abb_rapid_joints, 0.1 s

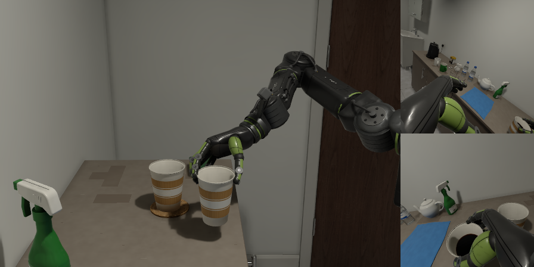R joints 47 115 -48 137 43 -38 136, 423 -397 152, 67 43 -60, 57 -82 4, 74, tips 14 4 125, 21 94 126, 4 93 125, -12 90 122, -27 87 110. L joints 110 46 -41 134 -96 90 -55, 324 57 378, 26 -81 -52, -96 -25 -10, 96, tips 15 12 123, 21 -106 124, 4 -106 125, -13 -107 122, -28 -104 102. Torso joints 255. Camera 1075 215 556, -66 -67 -32, -71 70 -1
T_ROB_R: MoveAbsJ [46.8,115.3,-48.0,136.8,43.0,-37.6,136.0], vmax, fine, tool0;
T_ROB_R: g_MoveTo 74.4;
T_ROB_R: Set_thumb [14.1,4.0,125.1];
T_ROB_R: Set_index [20.8,93.8,125.7];
T_ROB_R: Set_middle [3.7,92.8,125.3];
T_ROB_R: Set_ring [-12.4,90.1,121.7];
T_ROB_R: Set_little [-26.6,87.5,109.6];
T_ROB_L: MoveAbsJ [109.7,45.8,-41.2,133.8,-96.1,89.9,-54.7], vmax, fine, tool0;
T_ROB_L: g_MoveTo 96.0;
T_ROB_L: Set_thumb [15.0,12.0,123.1];
T_ROB_L: Set_index [21.1,-105.6,124.2];
T_ROB_L: Set_middle [4.0,-106.2,125.3];
T_ROB_L: Set_ring [-12.6,-106.9,121.5];
T_ROB_L: Set_little [-28.2,-104.4,102.2];
Set_torso [254.6];

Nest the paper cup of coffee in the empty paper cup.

T_ROB_R: MoveAbsJ [43.3,118.8,-35.1,135.9,55.6,-43.1,133.1], vmax, fine, tool0;
T_ROB_R: g_MoveTo 58.5;
T_ROB_R: Set_thumb [16.6,15.1,125.1];
T_ROB_R: Set_index [20.9,85.6,126.1];
T_ROB_R: Set_middle [3.7,89.6,124.7];
T_ROB_R: Set_ring [-12.4,89.1,121.7];
T_ROB_R: Set_little [-27.5,90.9,108.2];
T_ROB_L: MoveAbsJ [109.7,45.9,-41.2,133.9,-96.1,89.9,-54.6], vmax, fine, tool0;
